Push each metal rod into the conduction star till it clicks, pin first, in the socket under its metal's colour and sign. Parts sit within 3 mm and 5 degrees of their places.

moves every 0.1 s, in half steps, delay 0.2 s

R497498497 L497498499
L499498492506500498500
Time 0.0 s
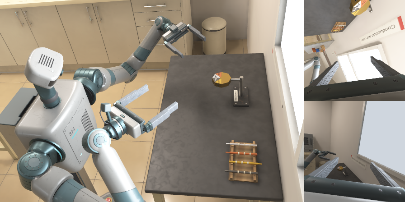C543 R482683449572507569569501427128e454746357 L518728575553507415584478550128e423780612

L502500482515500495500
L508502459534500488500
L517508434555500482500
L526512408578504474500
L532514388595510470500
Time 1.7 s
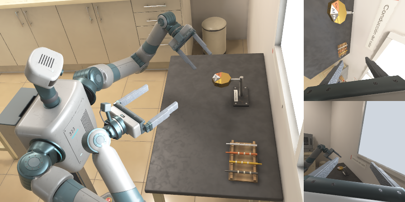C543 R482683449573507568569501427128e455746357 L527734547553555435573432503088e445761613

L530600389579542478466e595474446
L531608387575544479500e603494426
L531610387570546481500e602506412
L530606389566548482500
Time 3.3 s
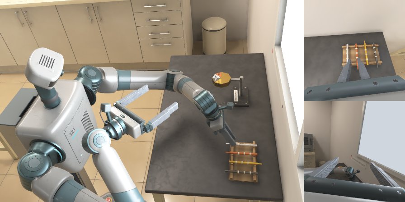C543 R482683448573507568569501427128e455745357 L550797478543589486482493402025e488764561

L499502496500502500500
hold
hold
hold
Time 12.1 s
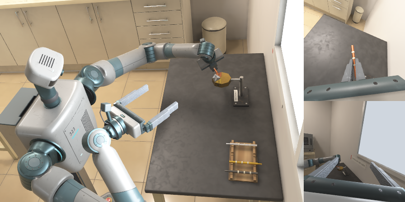C543 R482683449572507569569501427128e455746357 L546787604520584551592466521009e459750609

L502496471
L503496473
L501496478
hold
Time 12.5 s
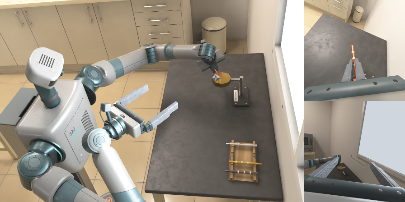C543 R482683449572507569569501427128e455746357 L546787601519583552591466521009e461751607

L501496480
hold
hold
hold
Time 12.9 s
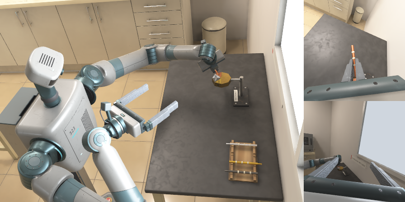C543 R482683449572507569569500427128e455746357 L546787601519583552591466522009e462751606

L498496490
L498496494
L497496499
L496496501
hold
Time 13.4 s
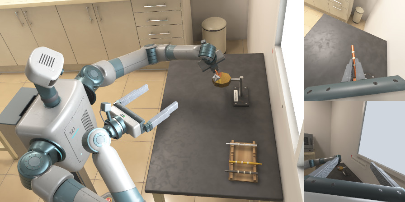C543 R482683448573507568569501427128e454746356 L546787601519583552592466521009e461751607

hold
hold
L497496499500500500516
hold
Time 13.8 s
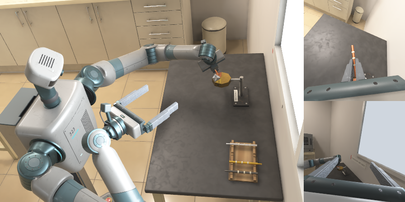C543 R482683448573507568569501427128e454746356 L546787601519583552592466521009e461751607

hold
hold
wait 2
L495488498
L492476496499502498500
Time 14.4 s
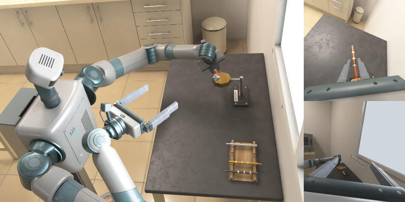C543 R482683449572507569569501427128e455746357 L546787601519583552592466521025e461751607

L484458491497504499500e498474511
L474448480497510499500e492460520
L459450457495520498500e476458532
L447462430492534495495e462466537
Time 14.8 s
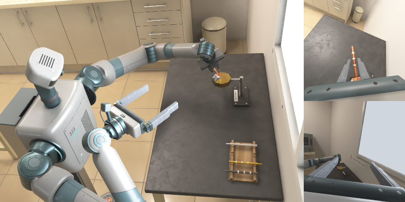C543 R482683449572507569569501427128e455746357 L545782600521584551592465520025e460748609

L437478397491550493500e448472544
L434490371490566491500
L438504352493576492500
L443512344494580494500
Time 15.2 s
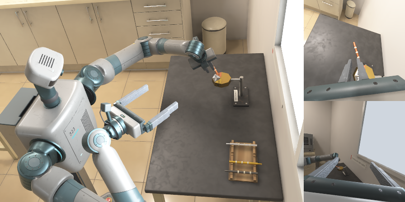C543 R482683449572507569569501427128e455746357 L536778587535584541593462499020e453742616

L457522339497580497500
L467528340499580498500
L483534340500580500500
L493536345503580501500
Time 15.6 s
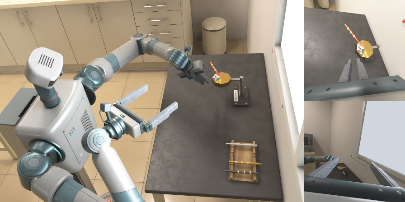C543 R481683448572507569569501427128e454746357 L529780563551584521583459461020e449742618

L507536349504580505500
L518534351505580507500
L533534352503580509500e564546436
L547534353502580510500
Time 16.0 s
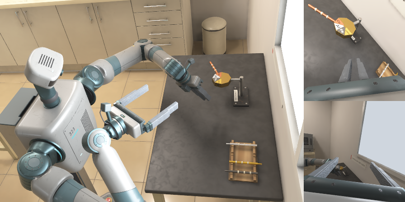C543 R482683449572507569569501427128e455746357 L529787539553585499559462429020e455750612

L561534357500582513500
L570534358499582515500
L581534360495582517500
L590532365492580518500
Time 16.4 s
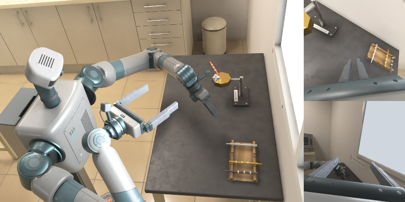C543 R482683448573507568569501427128e455746357 L538793516542588479525466409020e467756600

L587526381489572517500
L576520404488560515500
L555514433491542512500
L534508458494526506500
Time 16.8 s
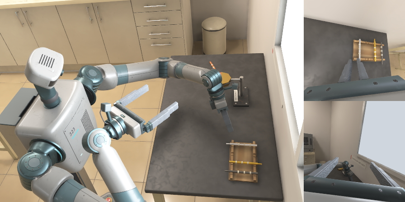C543 R482683448573507568569501427128e455745357 L552798496520590461490463408020e481759581

L516504479
hold
hold
hold
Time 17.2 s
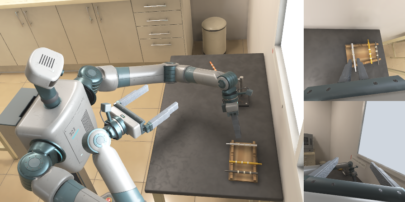C543 R482683448572507569569501427128e455745357 L557799491512589457481460411020e485759573

L499498498500500500500
hold
hold
hold
L499504496
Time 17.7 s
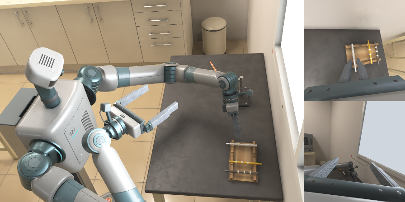C543 R482683448572507569569501427128e455745357 L557799491512589457481459411020e485759573

L500514494
L503530484
L505544479
L504548475
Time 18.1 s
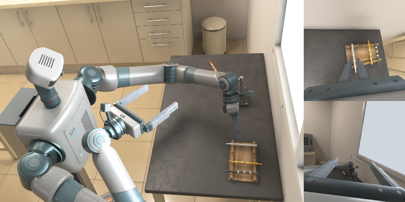C543 R482683448572507569569501427128e455745357 L557801490512589457481459411020e485760572

L504544477
L502532482
L502522487
hold
